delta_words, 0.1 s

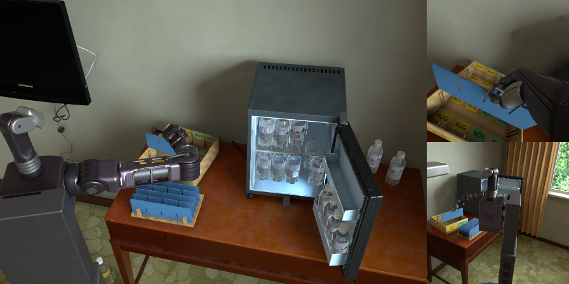R -215 1235 1416, -28 93 21, 45 -7 89, 0, tips 13 34 104, 20 45 106, 5 45 105, -9 35 47, -18 35 43. Base. Camera 1425, -2 66 75, 100 3 0

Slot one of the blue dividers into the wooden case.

R right 1 down 9 away 1 tipright 1t501512495i498493497m499494498r500500500l501499501 B500500500
